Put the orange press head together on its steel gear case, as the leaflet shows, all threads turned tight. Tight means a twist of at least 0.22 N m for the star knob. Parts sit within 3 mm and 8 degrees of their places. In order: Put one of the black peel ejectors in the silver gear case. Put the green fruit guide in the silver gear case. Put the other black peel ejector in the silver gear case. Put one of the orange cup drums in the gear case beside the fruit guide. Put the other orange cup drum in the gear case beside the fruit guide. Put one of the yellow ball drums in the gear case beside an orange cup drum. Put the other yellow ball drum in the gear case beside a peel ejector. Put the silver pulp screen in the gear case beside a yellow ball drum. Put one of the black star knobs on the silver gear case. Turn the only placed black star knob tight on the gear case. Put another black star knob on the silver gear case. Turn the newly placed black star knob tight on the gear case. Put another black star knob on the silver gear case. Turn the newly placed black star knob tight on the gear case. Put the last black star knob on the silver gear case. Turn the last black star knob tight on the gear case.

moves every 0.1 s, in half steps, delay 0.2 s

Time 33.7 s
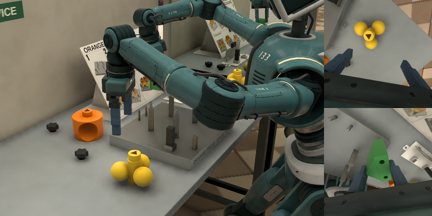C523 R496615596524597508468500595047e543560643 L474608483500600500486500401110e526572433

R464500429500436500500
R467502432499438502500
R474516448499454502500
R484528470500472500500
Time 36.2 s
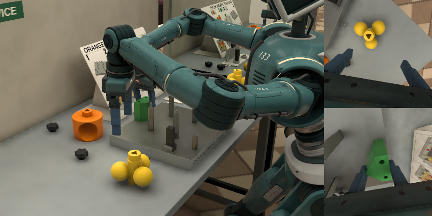C523 R485635574512597523415498552047e527571620 L474608483500600500486500401110e526572433

hold
R500502500500500500518
hold
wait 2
R500496500
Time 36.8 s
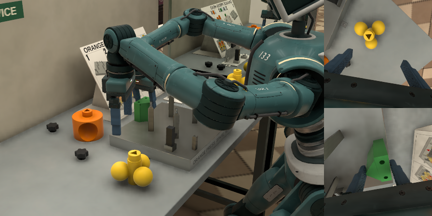C523 R485635574512597522415498552057e527571620 L474608483500600500486500401110e526572433

R500474500e504480498
R500450503
R504436514499500502500
R506434529495500503500
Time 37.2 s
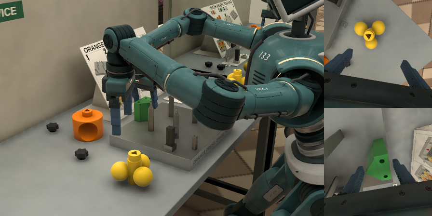C523 R485631574512597523415498552065e528567619 L474608483500600500486500401110e526572433

R512446553490500505500
R517460573486500507500
R517466584486500507500
R517466584486500507500
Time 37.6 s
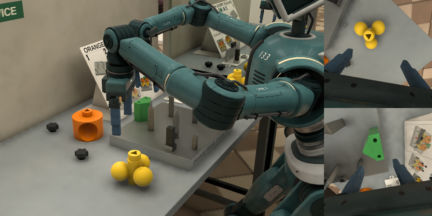C523 R487619581509598519415498552065e533563627 L474608483500600500486500401110e526572433

R520466584486500507500
R519468582486500507500
R515472571488500505500e555502556
R512480553490500505500e542500537
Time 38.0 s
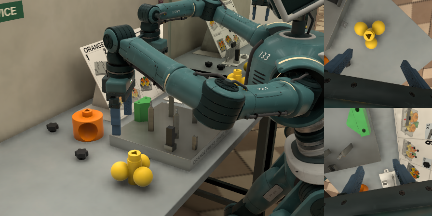C523 R491612599504600508415499552065e545562646 L474608483500600500486500401110e526572433

R506488529
hold
hold
R500500500
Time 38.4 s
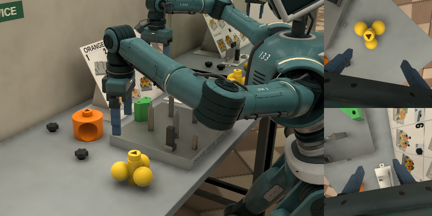C523 R493607611500600500415499552065e555563655 L474608483500600500486500401110e526573433

B500500499
B501503491
B503509476
B505515460
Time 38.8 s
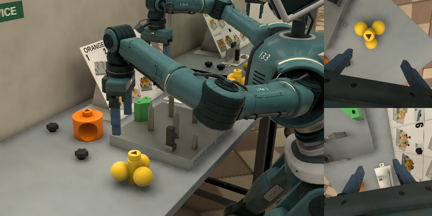C523 R493607611500600501415499552065e555562655 L474608483500600500486500401110e526573433

B507520447
B509523438
B510525433
B510525434
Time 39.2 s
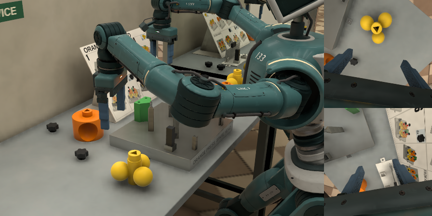C523 R499607618500600501421499561065e565562655 L465608492500600500475500403110e512573437

B509523438
B508519448
B506514461
B503509476
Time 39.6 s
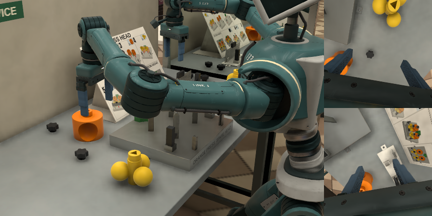C523 R512607628500600501436499577065e586563649 L451608513500600500454500411110e482573451

L500500500502500501500
hold
hold
hold
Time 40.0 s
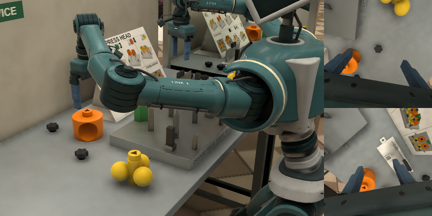C523 R516607631500600501441499581065e589563648 L448608519500600500449500414110e477573454

hold
hold
R511510520500516500476
R524522542500534500500
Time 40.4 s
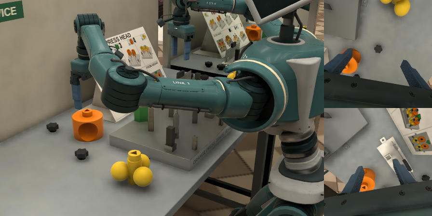C523 R516607631500600501441499581065e589562648 L448608519500600500449500414110e478573453

R534532559500548500500
R539536568500556500500
R541538572500558500500
R539536571500558500500
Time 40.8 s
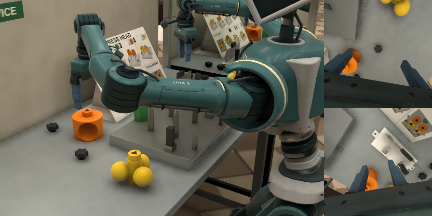C523 R522613643500600501471499596041e598567651 L448608519500600500449500414110e478573453

R539536571500558500500
R540536569500558500500e537514506
R541538572501558498500
R537534567501554498500
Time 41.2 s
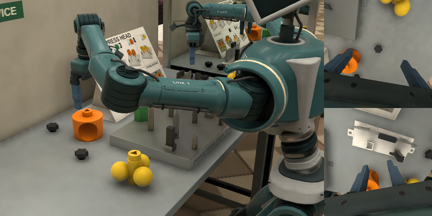C523 R530620657500600500510500599041e605571652 L448608519500600500449500414110e478573453

R534530559501548498500
R526524544500536500500
R513512525500520500500
hold
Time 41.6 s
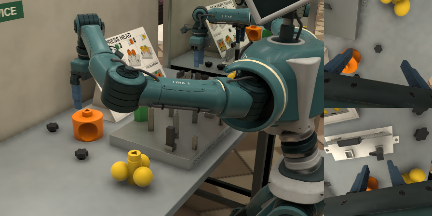C523 R538627670500600500547500588041e611574653 L448608519500600500449500414110e478573453

hold
hold
hold
hold
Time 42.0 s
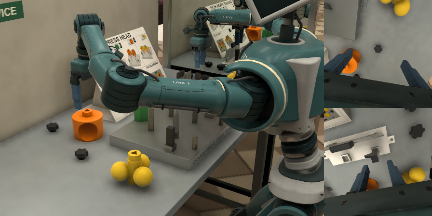C523 R539628672500600500552500585041e612575653 L448608519500600500449500414110e478573453

hold
R497500500
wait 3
R495518496
R491538492502498501500
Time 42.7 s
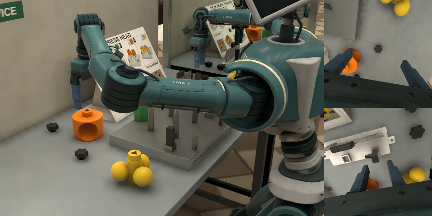C523 R538628672500600500552500585041e612575653 L448608519500600500449500414110e478573453

R492544493
R497542497
R498538499
R500534500
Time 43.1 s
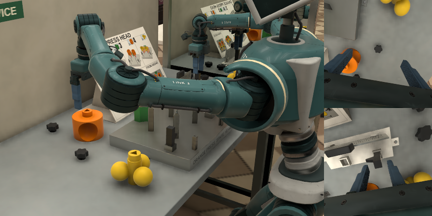C523 R537636671500600500551500586041e611577654 L448608519500600500449500414110e478573453

R500522500
hold
hold
R500498500500500500460
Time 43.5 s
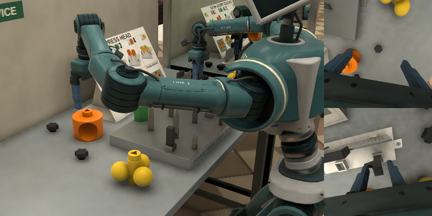C523 R537642671500600500551500586041e611579654 L448608519500600500449500414110e478573453

hold
hold
hold
hold
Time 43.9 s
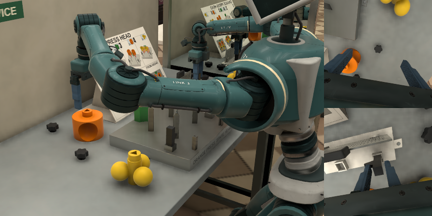C523 R537642671500600500551500586021e611579654 L448608519500600500449500414110e478573453

hold
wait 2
R498470499
R499442492e505478497
R501440459e514478496
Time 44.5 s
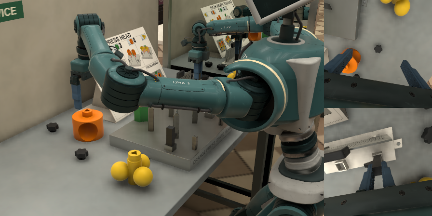C523 R537642671500600500551500586017e611579654 L448608519500600500449500414110e478573453

R504458425e517482496
R506474402
R507486395
R506492392
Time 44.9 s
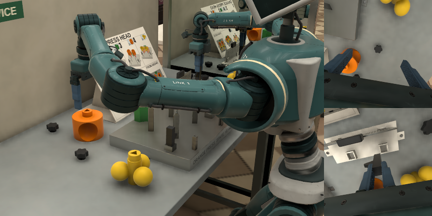C523 R537631662499600501551500586017e613575653 L448608519500600500449500414110e478573453

R506492389
R503492389
R503492389
R505492390499502502500e467476495
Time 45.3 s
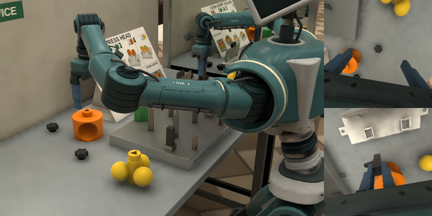C523 R539628639500600501551499586017e614573653 L448608519500600500449500414110e478573453

R506492389e457472492
R506492389e447468488
R505492388
R503490389
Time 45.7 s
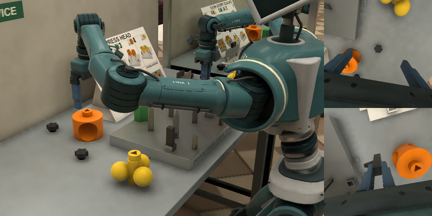C523 R540627614499600501552499585017e606568652 L448608519500600500449500414110e478573453

R505492390
R505494409
R502494430
R500496457
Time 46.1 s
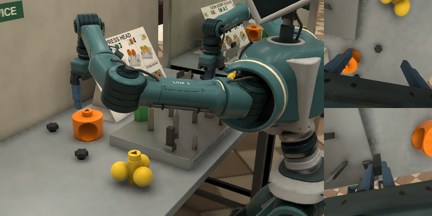C523 R542625588500600501552499585017e587559646 L448608519500600500449500414110e478573453

R499498480
R501500493
hold
R500500500
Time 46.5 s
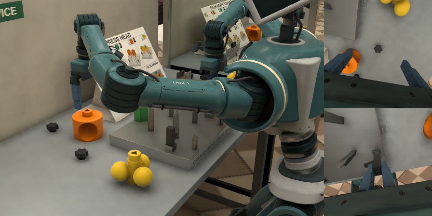C523 R542624580500600500552500585017e582558643 L448608519500600500449500414110e478573453

hold
R500502500
R500514500
R498526499500498500500e492508501
R497530500e492508501
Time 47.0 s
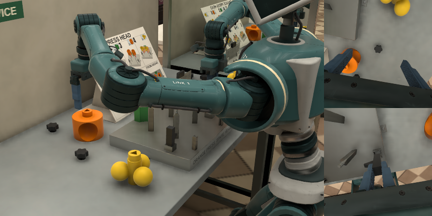C523 R542625580500600500552500585017e582558643 L448608519500600500449500414110e478573453

R500528500e493508502
R500528500e493510502
R500530500
R500518500
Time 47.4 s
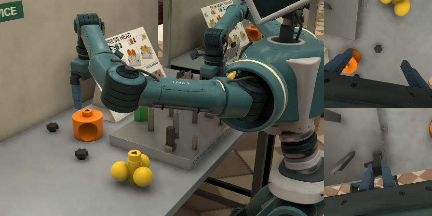C523 R542631580500600500551500586017e580560643 L448608519500600500449500414110e478573453

hold
hold
R500502500500500500518
hold
hold
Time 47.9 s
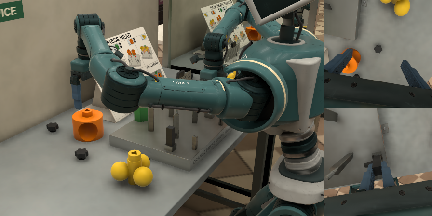C523 R542634580500600500551500586017e579561644 L448608519500600500449500414110e478573453

hold
R500500500
hold
R500486500
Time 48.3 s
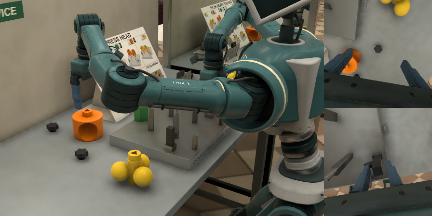C523 R542634580500600500551500586035e579561644 L448608519500600500449500414110e478573453

R500460500
R505444512500500500523
R514446536500502500500
R524462561500504500500
